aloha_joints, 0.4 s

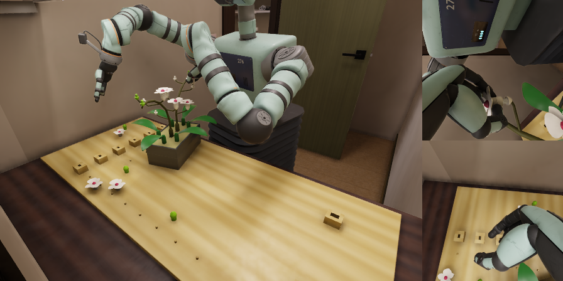R joints 122 45 -98 83 122 -94 -158, 623 -86 245, 53 42 -74, -9 -83 -54, 17, tips 13 19 105, 12 61 105, 6 36 62. L joints 70 34 -26 124 143 -105 -36, 324 -1 253, 24 -52 -82, 92 39 2, 4, tips 15 -26 90, 16 -48 91, 5 -37 54. Torso joints 209. Base. Camera 759 692 474, -52 -70 -49, -80 61 -3
[1.228, 0.602, -0.453, 2.162, 2.495, -1.838, -0.633, 0.04, 0.015, -0.026, 0.090, 0.016, -0.048, 0.091, 0.005, -0.037, 0.054, 2.123, 0.788, -1.706, 1.444, 2.134, -1.635, -2.749, 0.22, 0.013, 0.019, 0.105, 0.012, 0.061, 0.105, 0.006, 0.036, 0.062, 0.209, 0.000, 0.000, 0.000]

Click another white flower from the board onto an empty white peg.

[1.221, 0.594, -0.460, 2.164, 2.480, -1.836, -0.636, 0.00, 0.015, -0.029, 0.089, 0.016, -0.045, 0.090, 0.005, -0.037, 0.054, 2.123, 0.788, -1.706, 1.444, 2.134, -1.635, -2.749, 0.22, 0.013, 0.018, 0.105, 0.012, 0.061, 0.105, 0.006, 0.036, 0.062, 0.209, 0.000, 0.000, 0.000]
